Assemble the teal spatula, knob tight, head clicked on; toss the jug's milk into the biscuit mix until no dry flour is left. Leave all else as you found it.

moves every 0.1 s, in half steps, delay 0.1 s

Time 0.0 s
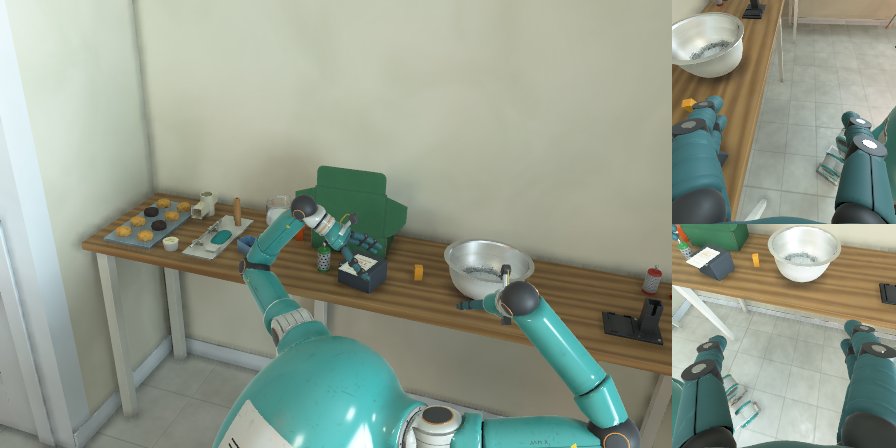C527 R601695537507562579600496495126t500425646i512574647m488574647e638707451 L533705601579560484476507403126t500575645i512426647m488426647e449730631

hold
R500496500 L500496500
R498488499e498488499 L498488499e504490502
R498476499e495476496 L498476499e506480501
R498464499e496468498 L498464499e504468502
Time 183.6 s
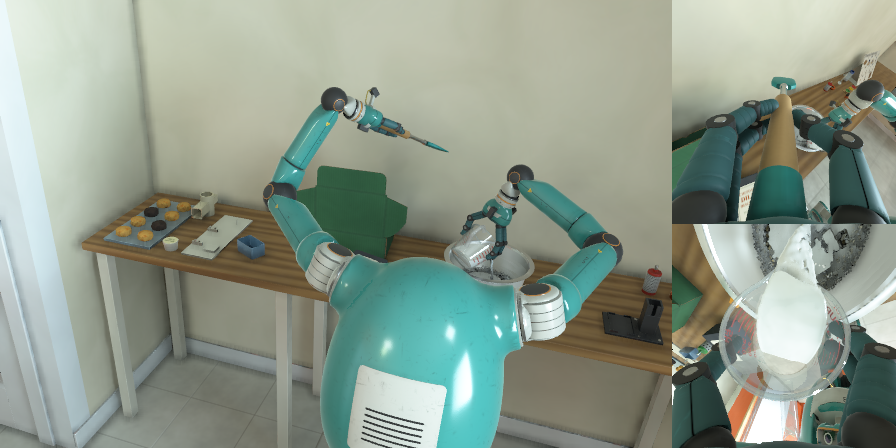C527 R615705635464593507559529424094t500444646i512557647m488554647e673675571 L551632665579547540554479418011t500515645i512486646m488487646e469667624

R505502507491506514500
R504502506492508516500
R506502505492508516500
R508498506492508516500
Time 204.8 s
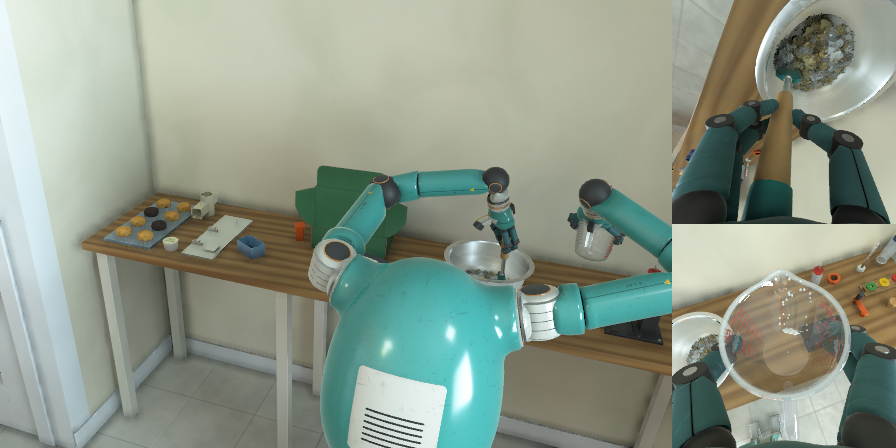C527 R682676601541571558582500442094t500444646i512557647m488554647e693656505 L629702623530594519477488597011t500514645i512487646m488487647e539662625

L444502491515590519500
L442504501515590519500
L441504511516590517500
L445504522516590517500
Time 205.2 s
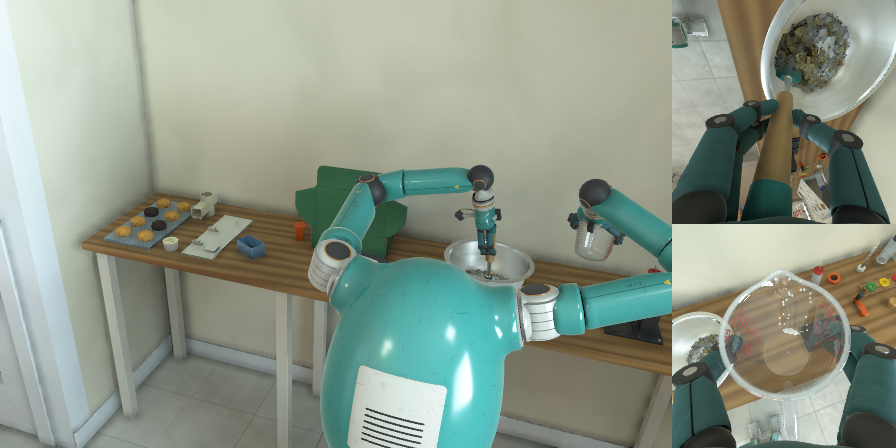C527 R682676601541571558582500442094t500444646i512557647m488554647e693656505 L616703621526596510552478583011t500515645i512487646m488487647e527664629

L448504530519590516500
L451504536520590514500
L457504543520590514500i500527486m500526485
L463504549521590512500
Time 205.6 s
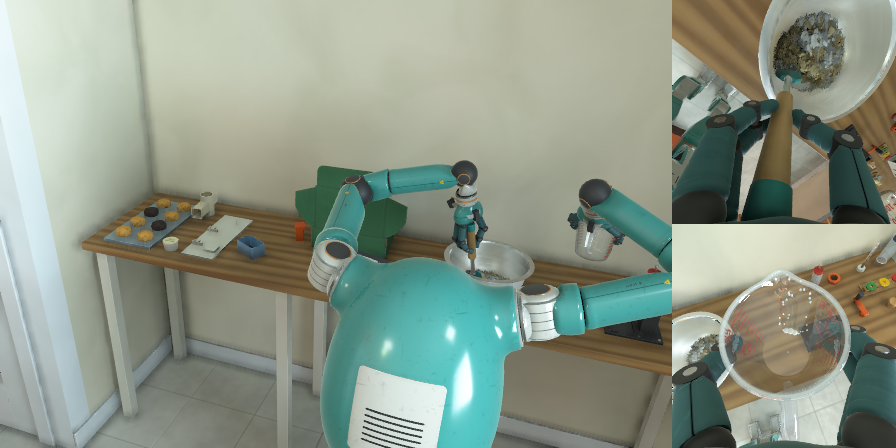C527 R682676601541571558582500442094t500444646i512557647m488554647e693656505 L606704626522597506590477536011t500515645i512487646m488487647e521665631

L471504550521590512500
L479502552523588511500
L487502554526586510500
L496504554526586510500
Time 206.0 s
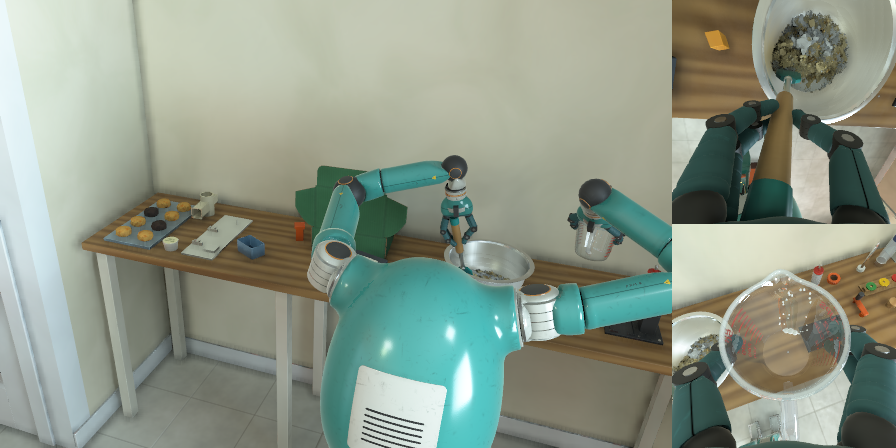C527 R682676601541571558582500442094t500444646i512557647m488554647e693656505 L599705637517598506594485469011t500515645i512487646m488487646e516667632

L503504553526586510500
L512502548527584509500
L523500544529584510500
L532498540529584510500
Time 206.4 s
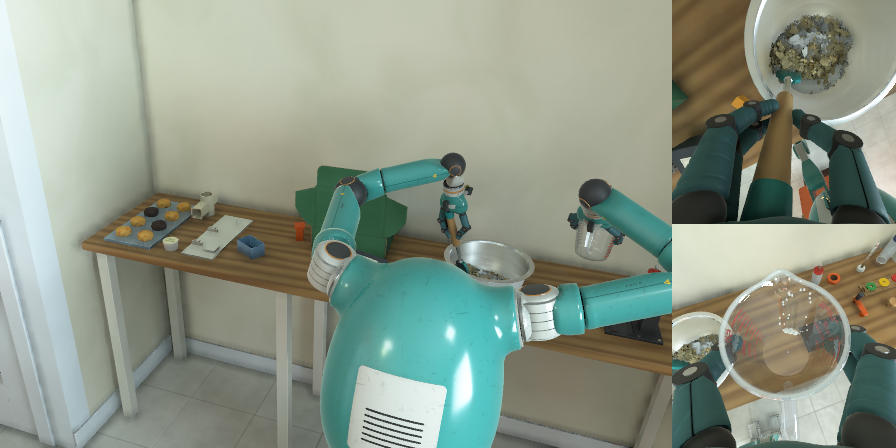C527 R682676601541571558582500442094t500444646i512557647m488554647e693656505 L599706649516598513556502417011t500515645i512487646m488487646e518667632

L539498534528584511500
L546498529530584512500
L554496522530586512500i500526487
L561494512529588514500
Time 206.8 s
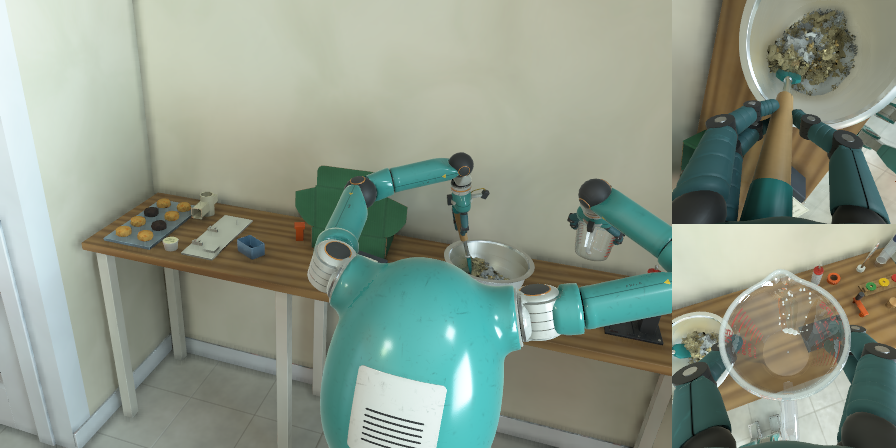C527 R682676601541571558582500442094t500444646i512557647m488554647e693656505 L609706658518596522488525404011t500515645i512487645m488487646e528665629

L566492501530590517500
L569490487530590517500
L558494473525576517500
L530502457513542511500
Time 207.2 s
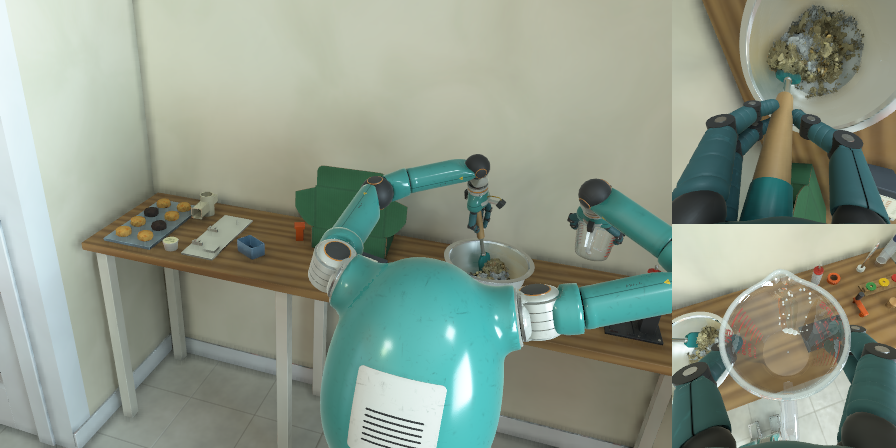C527 R682676601541571558582500442094t500444646i512557647m488554647e693656505 L621704658521594528434535433011t500515645i512487646m488487646e537664626

L501508447500514504500
L481508444495502502500
L465504452492500503500
L453502473491500505500
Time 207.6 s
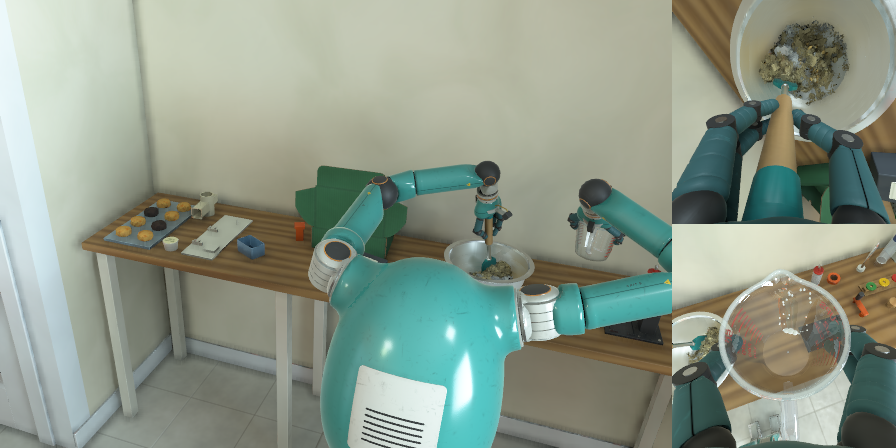C527 R682676601541571558582500442094t500444646i512557647m488554647e693656505 L623706646521594529421533448011t500515645i512487646m488487646e536663626

L452494499
L458482522
L471464533497500501500
L484442523
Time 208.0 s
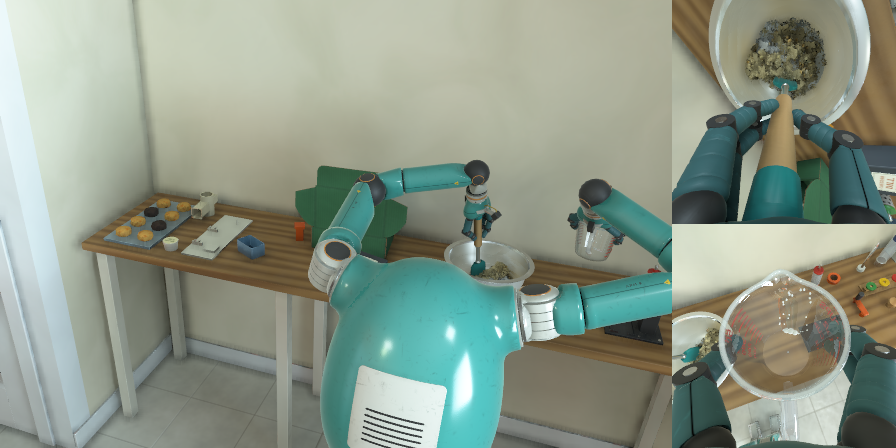C527 R682676601541571558582500442094t500444646i512557647m488554647e693656505 L614704646519595526420530448011t500515645i512487646m488488646e529662628

L494436508
L497462501
L500488500
hold
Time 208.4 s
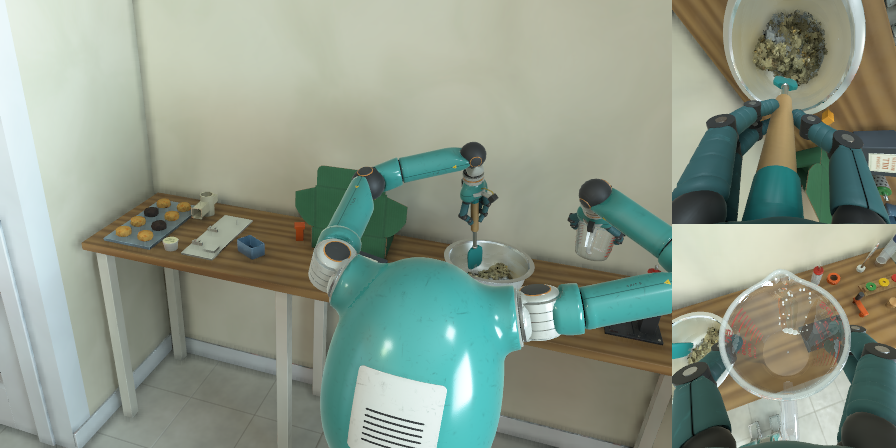C527 R682675601541571558582500442094t500444646i512557647m488554647e693656505 L612694649519595525420529447010t500515645i512487646m488488646e529657627

hold
hold
hold
hold
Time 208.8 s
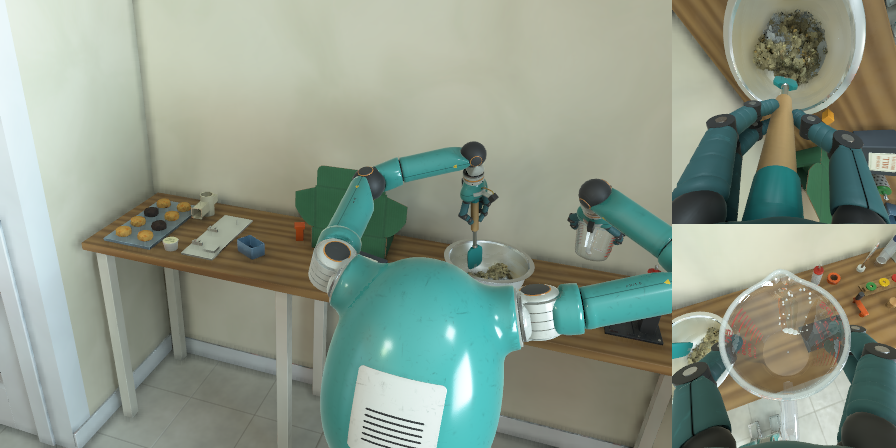C527 R682676601541571558582500442094t500444646i512557647m488554647e693656505 L612694650518595525420529447010t500515645i512487646m488488646e529657627

L486486482497502501500
L474474463493502501500
L468478456491502500500
L466494459491502500500
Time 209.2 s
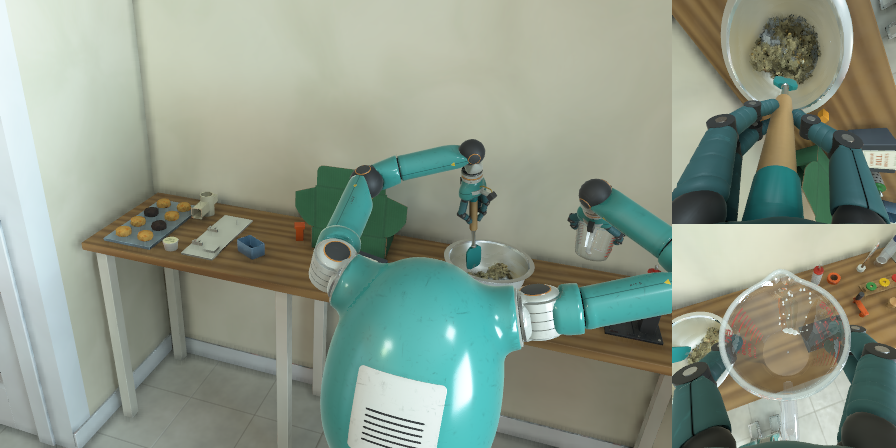C527 R683676601541571558582500442094t500444646i512557647m488554647e693656505 L610691646518596523420528447010t500515645i512487646m488488646e527656627

L459504471492500503500
L452510485494500504500
L465518490
L487528489499498502500
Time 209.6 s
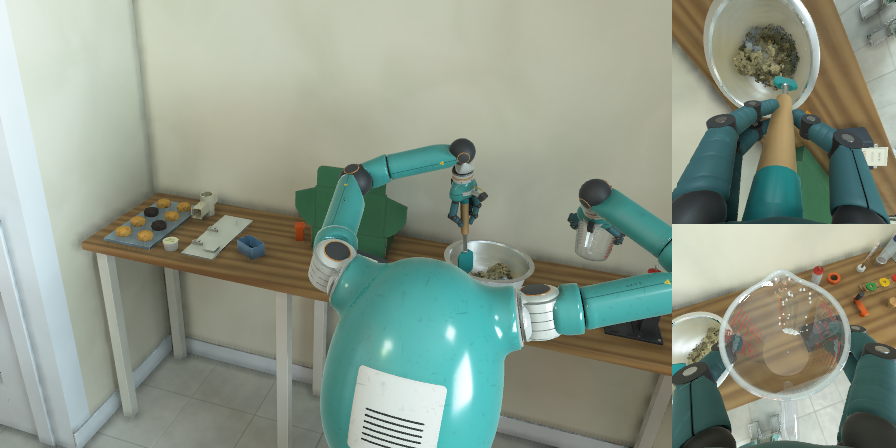C527 R683676601541571558582500442094t500444646i512557647m488554647e693656505 L601691639517597517419524446010t500515645i512487646m488488646e519657629

L508536488497492501500
L519544489494480499500
L534544485489452495500
L546538478484424492500
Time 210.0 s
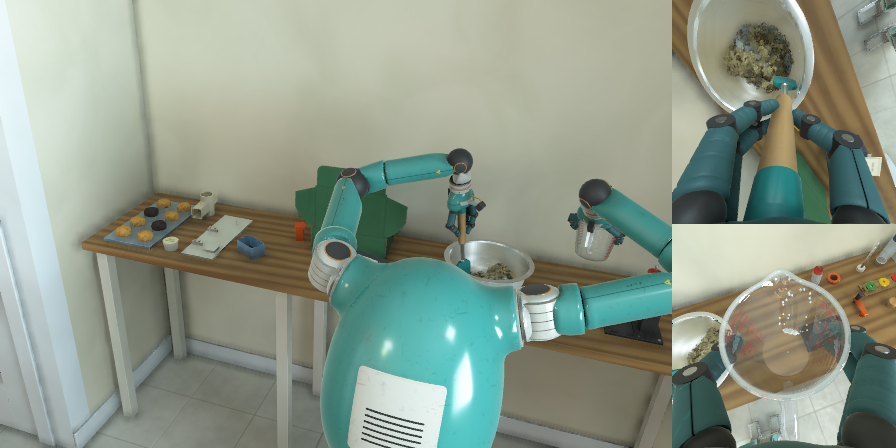C527 R683676601541571558582500442094t500444646i512557647m488554647e693656505 L601699637517597516424523440011t500515645i512487646m488488646e519660630

L545522471481412489500
L535508470482410487500
L529504472483410485500
L530502475483412485500
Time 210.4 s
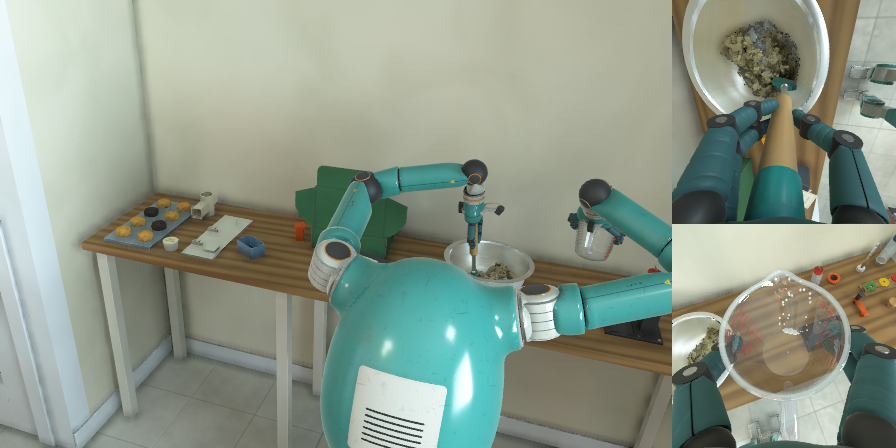C527 R683676601541571558582500442094t500444646i512557647m488554647e693656505 L610704632514598515475518405010t500515645i512487646m488487646e528662629

L534502481482412482500
L536504486483414481500
L535504492483414481500
L535504497483414481500
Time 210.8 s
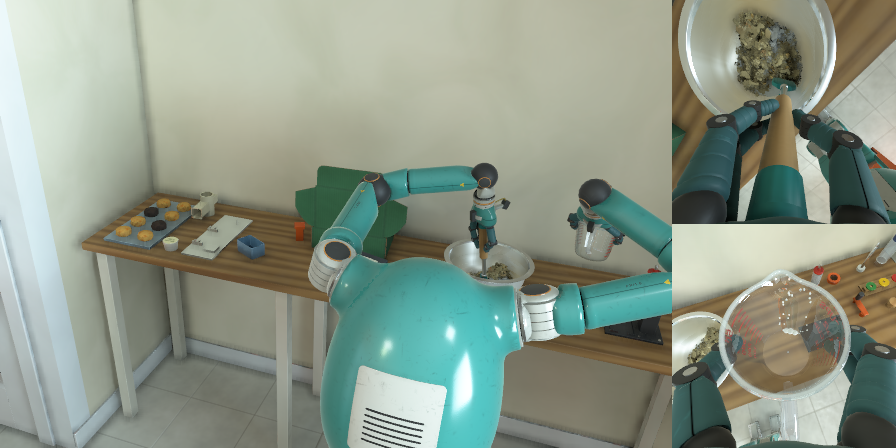C527 R682676601541571558582500442094t500444646i512557647m488554647e693656505 L617705627516598515541507409011t500515645i512487646m488487645e534662627

L534506503482416478500
L533510509483416476500
L532510518481416475500
L530510526482416473500
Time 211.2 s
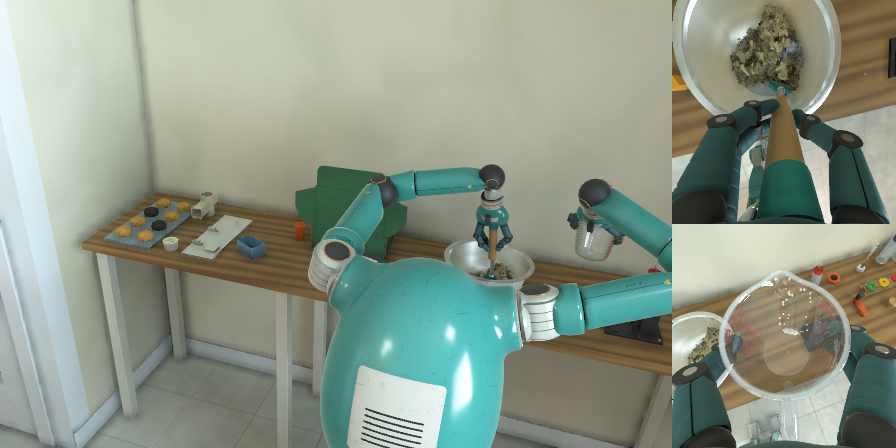C527 R682676601541571558582500442094t500444646i512557647m488554647e693656505 L624705628520597516587490452011t500514645i512487646m488486645e539662625

L525510532480416472500
L521510539479414474500
L516508545477412473500
L506508552477410473500
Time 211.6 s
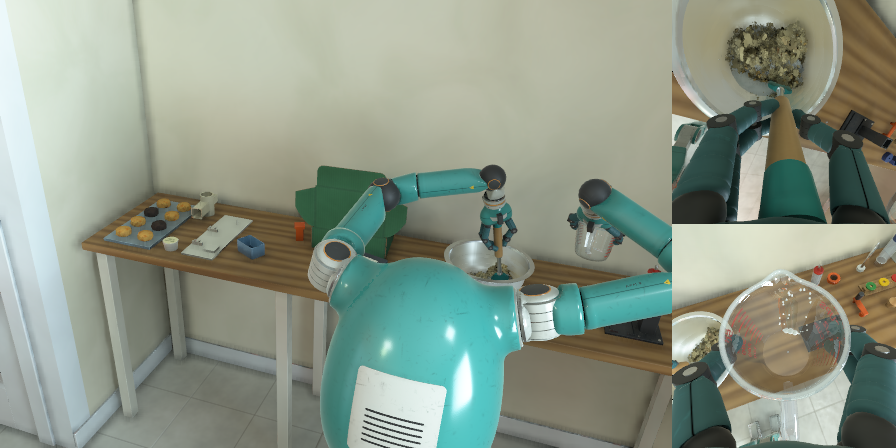C527 R682676601541571558582500442094t500444646i512557647m488554647e693656505 L630706635526595517592470524011t500515645i512487646m488487645e541665624

L493508556477408473500
L483506558478408476500
L472504553477408478500
L463502549477408478500
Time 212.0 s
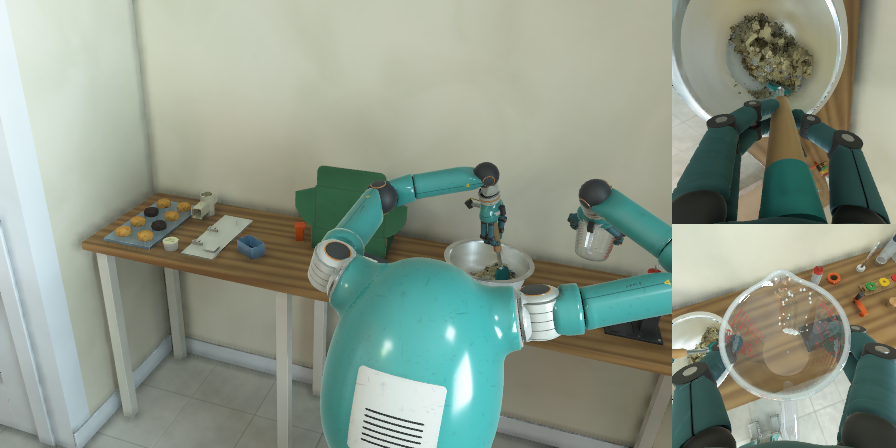C527 R682676601541571558582500442094t500444646i512557647m488554647e693656505 L629707643530594518557467575011t500515645i512487646m488487645e538667626

L456500541477410480500
L451498532475412483500
L450496520476414486500
L452496512475416488500
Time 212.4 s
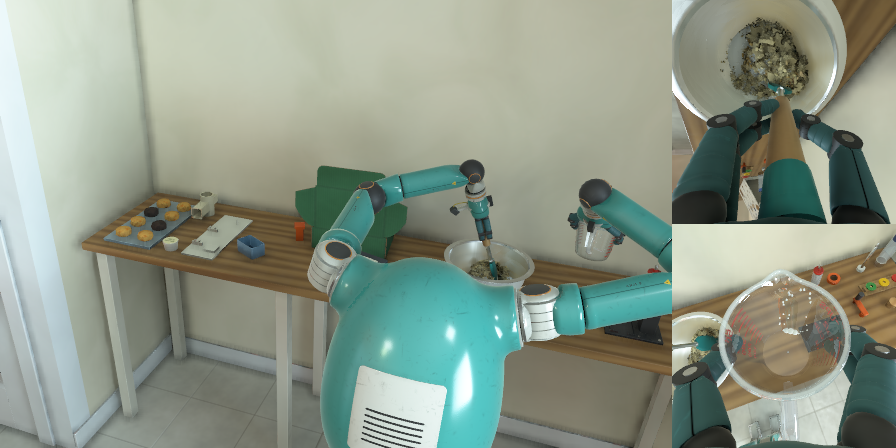C527 R682675601541571558582500442094t500444646i512557647m488554647e693656505 L619707652532593521485484597011t500515645i512487646m488487645e527670630

L454496504474416490500
L458498495473418491500
L464496487475418492500
L468496478477422493500t500470482m500526487
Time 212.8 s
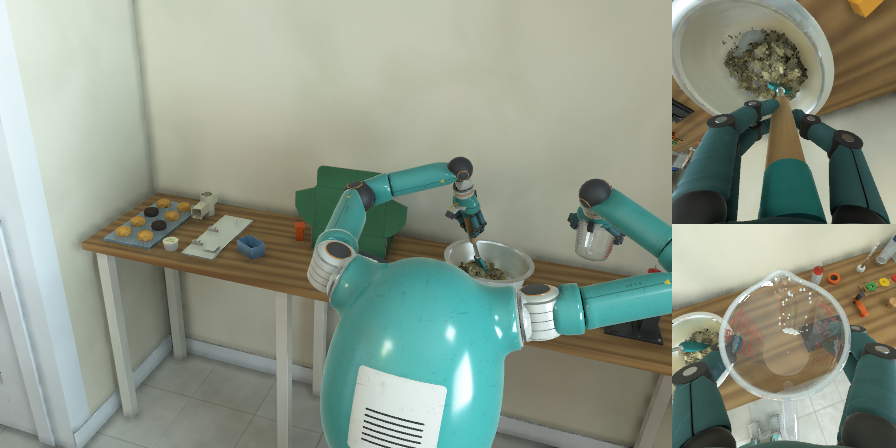C527 R682676601541571558582500442094t500444646i512557647m488554647e693656505 L610706652528594521430505571011t500515645i512487646m488487645e521670632

L473496469483450498500
L482500460491482505500
L503500448496496505500
L526498442
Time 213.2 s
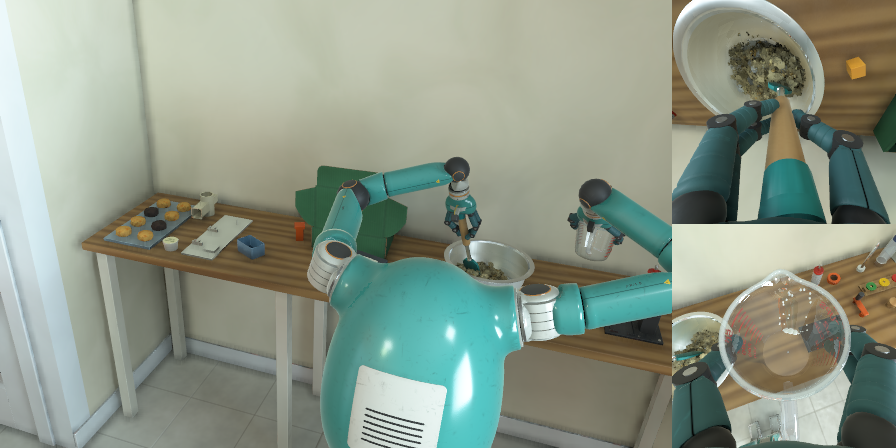C527 R682676601541571558582500442094t500444646i512557647m488554647e693656505 L606705647524595521412512546011t500515645i512487646m488487645e519670632

L545498453
L551498473500502500500
L543488503501502498500
L528472525502500496500
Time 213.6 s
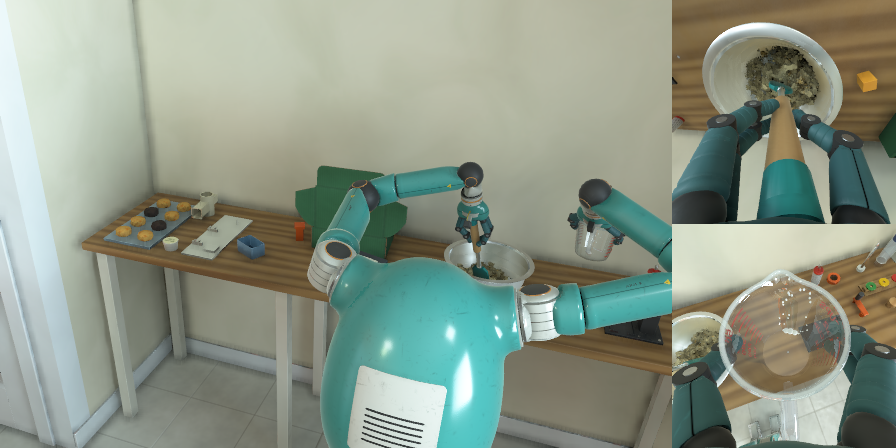C527 R683676601541571558582500442094t500444646i512557647m488554647e693656505 L614705637523595521412511546011t500515645i512487646m488487645e528669630

L514450522
L505434512
L501452503501502498500
hold
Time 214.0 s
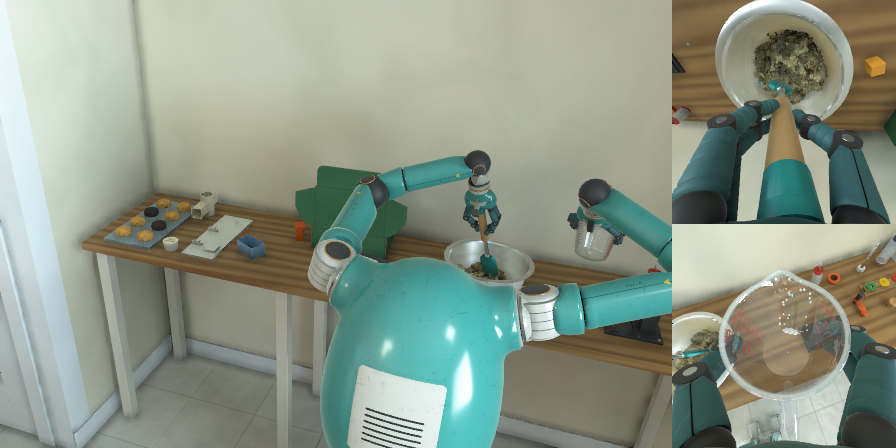C527 R682676601541571558582500442094t500444646i512557647m488554647e693656505 L618696641524595521412512546011t500515645i512487646m488487645e532663628

hold
Lm500525488
hold
hold
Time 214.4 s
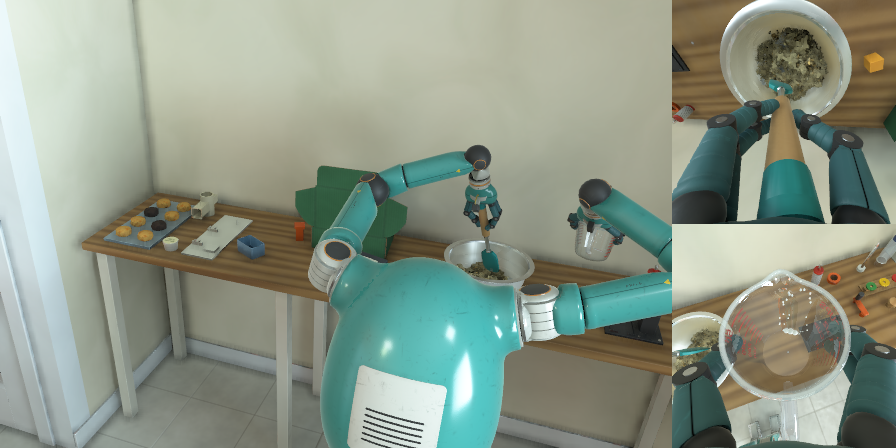C527 R682676601541571558582500442094t500444646i512557647m488554647e693656505 L618694642525595521412512547011t500515645i512487646m488487645e532662627

hold
hold
hold
hold
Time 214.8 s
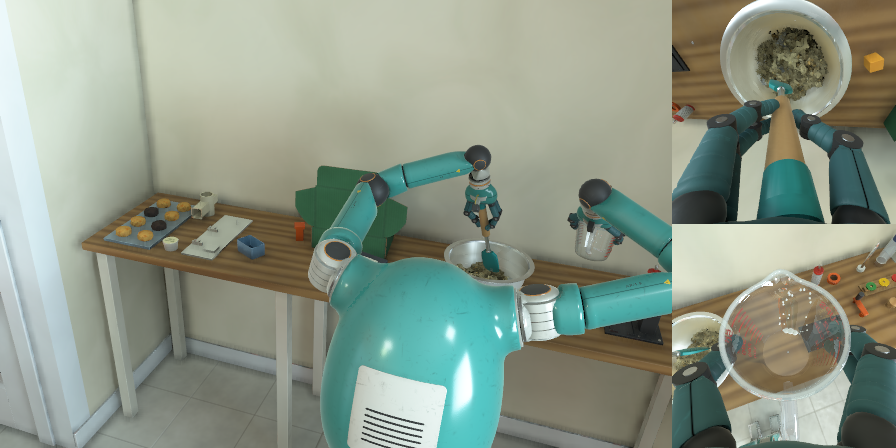C527 R682676601541571558582500442094t500444646i512557647m488554647e693656505 L618694641525595521412512547011t500515645i512487646m488487645e532662627

hold
hold
hold
hold
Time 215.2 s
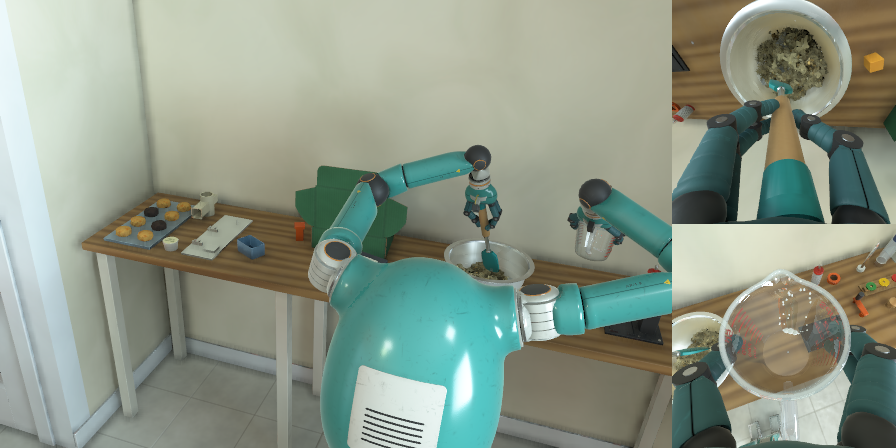C527 R682676601541571558582500442094t500444646i512557647m488554647e693656505 L618694641525595521412512547011t500515645i512487646m488487645e532662627

hold
hold
hold
hold
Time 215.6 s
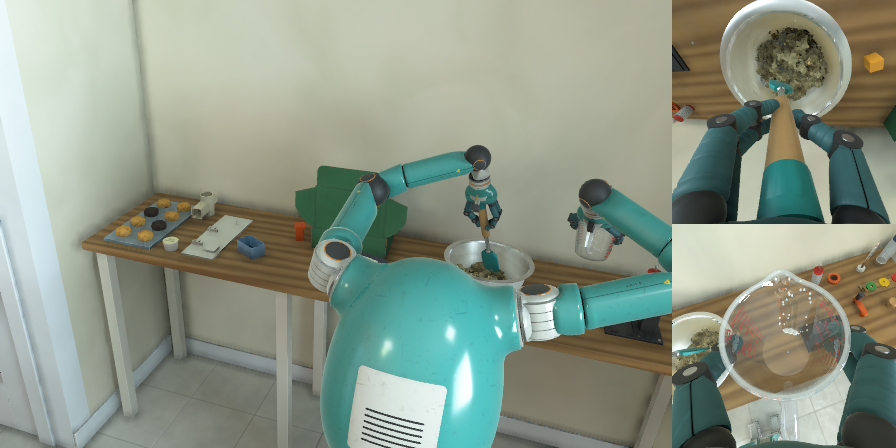C527 R682676601541571558582500442094t500444646i512557647m488554647e693656505 L618694641525595521412512547011t500515645i512487646m488487645e532662627

hold
L516492503502500496500
L531490509504500495500
L536502509504500495500
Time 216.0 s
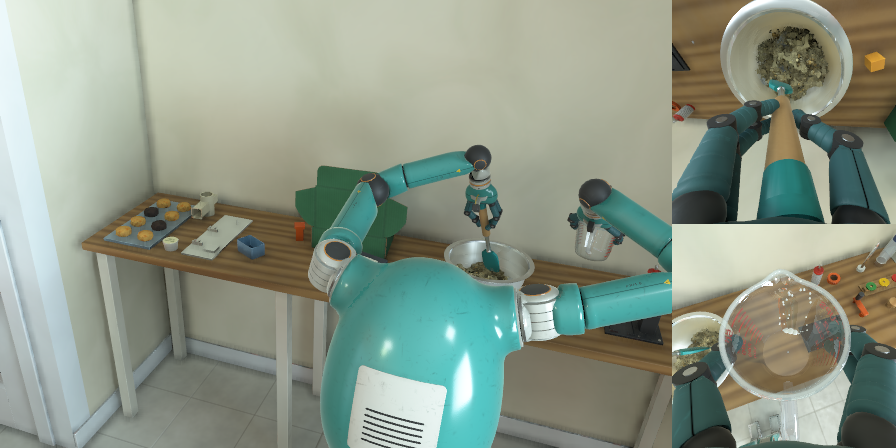C527 R682676601541571558582500442094t500444646i512557647m488554647e693656505 L619693642526594522413513547011t500515645i512487646m488487645e533662627

L536518509504500495500
L539526506
L542530500501502498500
L532530489503506499500
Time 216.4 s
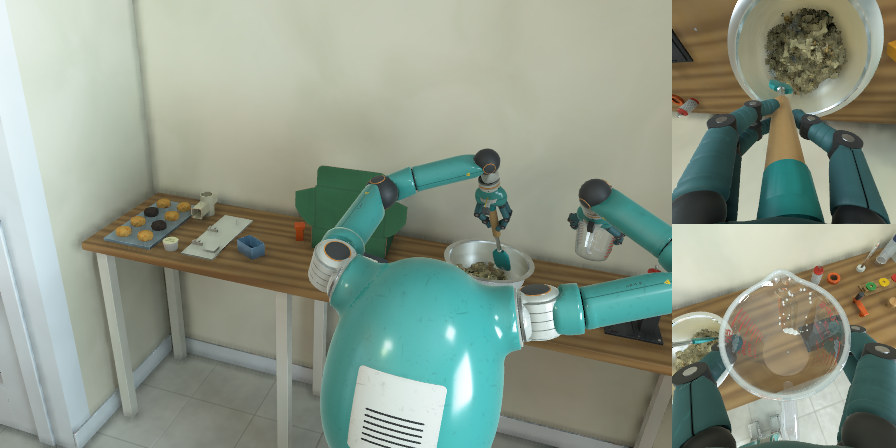C527 R682676601541571558582500442094t500444646i512557647m488554647e693656505 L628696644528593524413514547011t500515645i512487646m488487645e540663625

L513532477504510502500
L500528464506522505500
L492522456509534509500
L488510452512544512500t500469481m500524488
